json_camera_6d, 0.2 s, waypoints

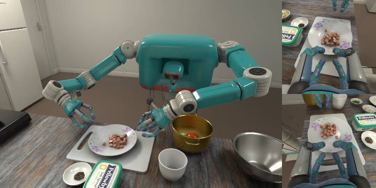R -231 122 809, 76 65 0, -63 74 -24, 32, tips 0 -22 123, 23 0 123, 0 23 123, -23 0 123. L 5 146 755, -78 55 31, -40 -81 42, 32, tips 0 22 123, 23 0 123, 0 -23 123, -23 0 123. Camera 551, 0 -90 -43
{"right": {"position": [-0.231, 0.122, 0.809], "rotation": [0.152, -0.181, -0.972, -0.630, 0.740, -0.236], "gripper": 0.032, "thumb": [0.000, -0.022, 0.123], "index": [0.023, 0.000, 0.123], "middle": [0.000, 0.023, 0.123], "ring": [-0.023, 0.000, 0.123]}, "left": {"position": [0.005, 0.146, 0.755], "rotation": [-0.481, -0.198, -0.854, -0.404, -0.815, 0.417], "gripper": 0.032, "thumb": [0.000, 0.022, 0.123], "index": [0.023, 0.000, 0.123], "middle": [0.000, -0.023, 0.123], "ring": [-0.023, 0.000, 0.123]}}

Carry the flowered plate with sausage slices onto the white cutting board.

{"right": {"position": [-0.228, 0.071, 0.803], "rotation": [0.152, -0.181, -0.972, -0.628, 0.742, -0.236], "gripper": 0.033, "thumb": [0.000, -0.021, 0.123], "index": [0.023, 0.000, 0.123], "middle": [0.000, 0.023, 0.123], "ring": [-0.024, 0.000, 0.123]}, "left": {"position": [0.021, 0.099, 0.742], "rotation": [-0.481, -0.198, -0.854, -0.403, -0.815, 0.416], "gripper": 0.032, "thumb": [0.000, 0.022, 0.123], "index": [0.023, 0.000, 0.123], "middle": [0.000, -0.023, 0.123], "ring": [-0.023, 0.000, 0.123]}}
